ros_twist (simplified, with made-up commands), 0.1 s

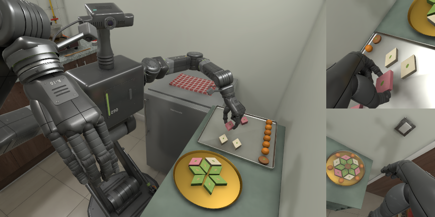R 422 -320 399, 0 0 -100, 100 0 0, 96, tips 15 -12 123, 21 106 124, 4 106 125, -13 107 122, -28 104 102. L 443 351 62, 0 0 -100, -97 24 0, 19, tips 15 -22 124, 15 -69 126, 7 -44 66, -10 -41 60, -21 -41 54. Base. Camera 669 -420 655, -53 63 -57, 76 66 2

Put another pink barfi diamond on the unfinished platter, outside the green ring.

right_twist: {linear: {x: 0.000, y: 0.000, z: 0.000}, angular: {x: 0.00, y: 0.00, z: 0.00}}
right_gripper: {position: 0.096}
right_thumb: {thumb_x: 0.000, thumb_y: 0.000, thumb_z: 0.000}
right_index: {index_x: 0.000, index_y: 0.000, index_z: 0.000}
right_middle: {middle_x: 0.000, middle_y: 0.000, middle_z: 0.000}
right_ring: {ring_x: 0.000, ring_y: 0.000, ring_z: 0.000}
right_little: {little_x: 0.000, little_y: 0.000, little_z: 0.000}
left_twist: {linear: {x: 0.107, y: -0.208, z: 0.000}, angular: {x: 0.03, y: -0.01, z: 0.31}}
left_gripper: {position: 0.005}
left_thumb: {thumb_x: 0.000, thumb_y: 0.000, thumb_z: 0.000}
left_index: {index_x: 0.000, index_y: 0.000, index_z: 0.000}
left_middle: {middle_x: 0.000, middle_y: 0.000, middle_z: 0.000}
left_ring: {ring_x: 0.000, ring_y: 0.000, ring_z: 0.000}
left_little: {little_x: 0.000, little_y: 0.000, little_z: 0.000}
cmd_vel: {linear: {x: 0.000, y: 0.000}, angular: {z: 0.00}}
